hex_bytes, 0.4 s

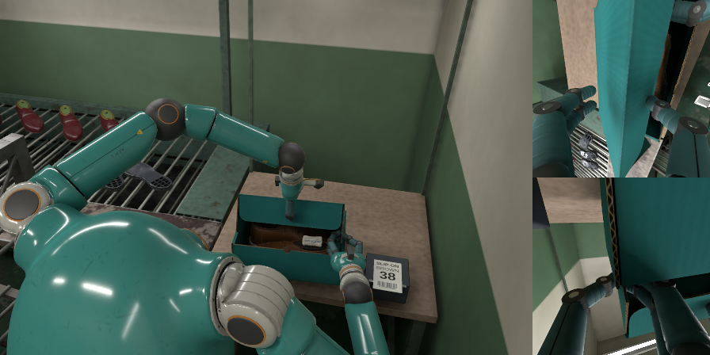R 225 852 1004, -2 6 100, -100 0 -2, 0, tips 0 -9 144, 12 5 146, -12 6 146. L 84 764 1046, 8 89 46, -14 46 -88, 69, tips 0 43 146, 12 -43 147, -12 -43 146. Base. Camera 1756, 1 55 84, 100 -1 0

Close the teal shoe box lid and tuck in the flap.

81B7FF80B800800800FE78007078768008CA8578008CD85780080080080080080070A800800800800800800800800800800800800
